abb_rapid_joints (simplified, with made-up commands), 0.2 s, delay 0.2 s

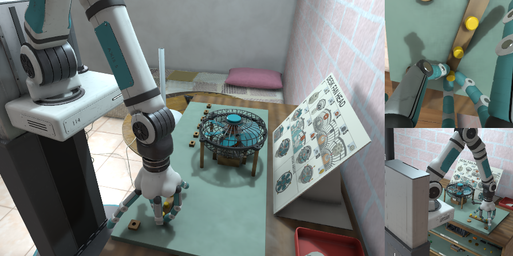R joints 15 28 125 -7 24 16, 472 -126 41, 3 -6 -100, 90 -43 5, 12, tips 0 -11 145, 109 -36 133, 8 14 148, -9 11 147, -112 -37 129. Torso joints 674. Base. Camera 731 -505 567, -35 78 -52, 91 41 0
MoveAbsJ [15.5,27.8,125.1,-6.7,24.5,16.0], v10, fine, tool0;
g_MoveTo 11.6;
Set_thumb [0.0,-11.2,145.2];
Set_index [108.6,-35.5,133.1];
Set_middle [8.4,14.0,148.0];
Set_ring [-8.9,10.7,147.1];
Set_little [-112.0,-36.6,129.1];
Set_torso [673.9];
Set_base [0.0,0.0,0.0];

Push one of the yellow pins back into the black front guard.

MoveAbsJ [15.4,28.4,125.1,-6.8,23.9,16.3], v20, fine, tool0;
g_MoveTo 7.8;
Set_thumb [0.0,-11.5,145.2];
Set_index [109.0,-35.6,132.7];
Set_middle [7.4,11.0,147.0];
Set_ring [-8.0,9.5,146.3];
Set_base [0.0,0.2,0.0];
